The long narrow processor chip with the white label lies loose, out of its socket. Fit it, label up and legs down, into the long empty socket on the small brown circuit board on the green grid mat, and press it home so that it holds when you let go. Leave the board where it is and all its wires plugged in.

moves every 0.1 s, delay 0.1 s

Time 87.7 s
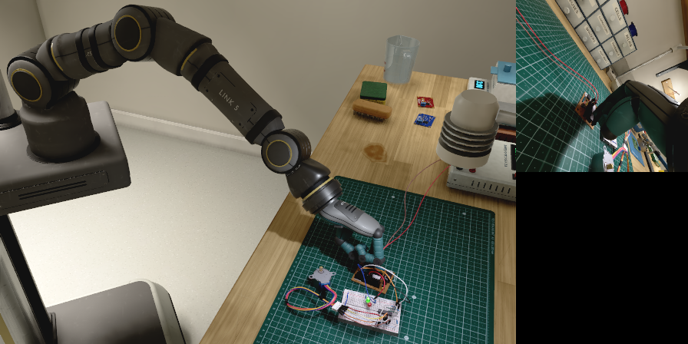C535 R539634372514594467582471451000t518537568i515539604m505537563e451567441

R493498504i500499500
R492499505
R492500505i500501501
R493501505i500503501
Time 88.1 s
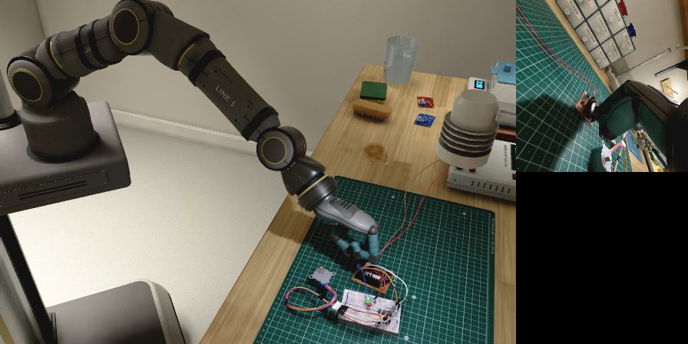C535 R536634373514593467582471451000t518537568i515538604m505537563e450564442

R496502503
R498501502i500501500
hold
hold
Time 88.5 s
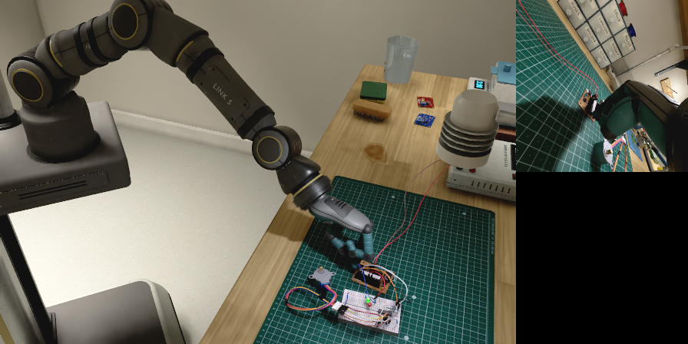C535 R535634374514594467582471451000t518537568i515538604m505537563e450563443

Ri499500500
R500500500
Ri500501501
Ri500502501
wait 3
R500501501
hold
hold
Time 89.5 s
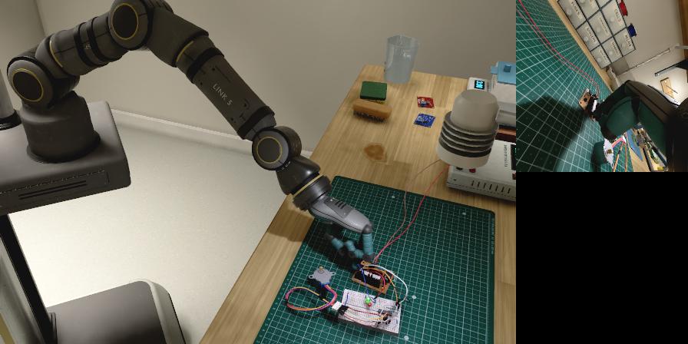C535 R535634374514594467582471451000t518537568i515540605m505537563e450563443

hold
R500500500
Ri499500500
hold
Ri499501500
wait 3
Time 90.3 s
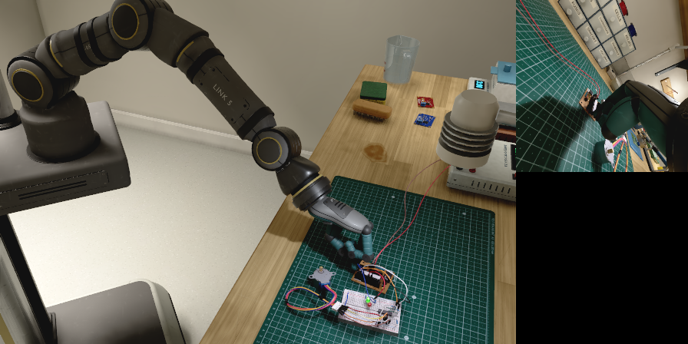C535 R535635374514594467582471451000t518537568i515539604m505537563e450563443

R499500501i500501501
hold
hold
hold
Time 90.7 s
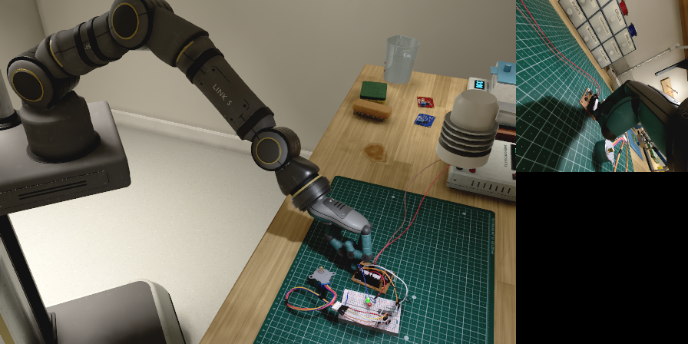C535 R535635374514594467582471451000t518537568i515540604m505537563e450563443

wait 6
R500499501
R499498501
R500497500
hold
R501498499
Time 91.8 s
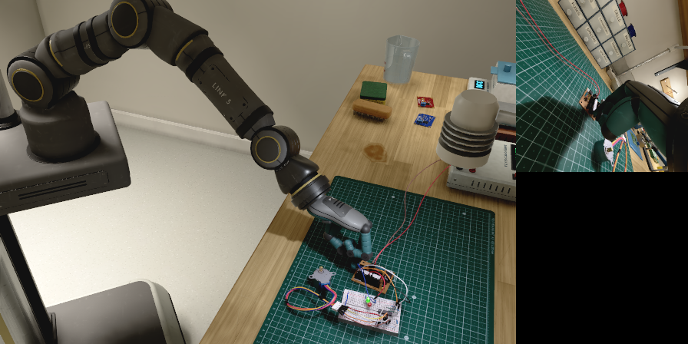C535 R535634374514593467582471451000t518537568i515540604m505537563e449563443

R502499499
R502500499
hold
R501501500
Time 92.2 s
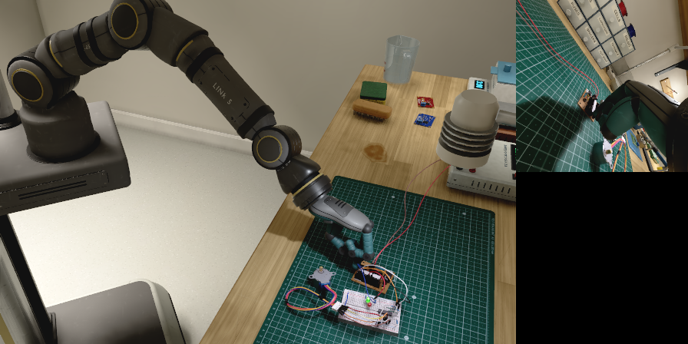C535 R535634374514594467582471451000t518537568i515540604m505537563e450563443

R500501500
hold
hold
hold
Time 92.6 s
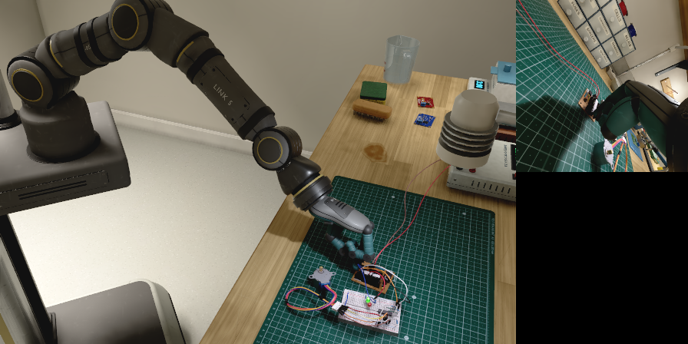C535 R535634374514594467582471451000t518537568i515540604m505537563e450564443

hold
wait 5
R501500501
hold
hold
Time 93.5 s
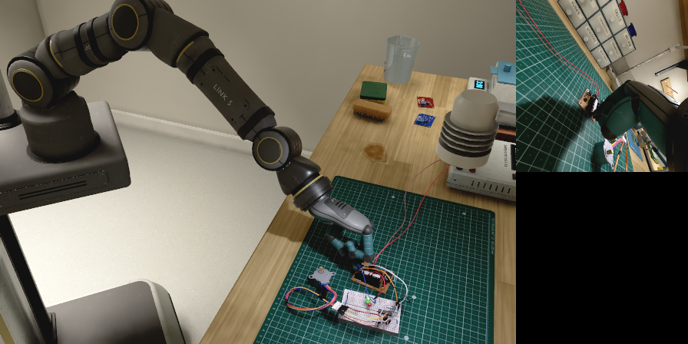C535 R535634374514594467582471451000t518537568i515540604m505537563e450564443

R501499501i500499500
hold
hold
Ri500501500
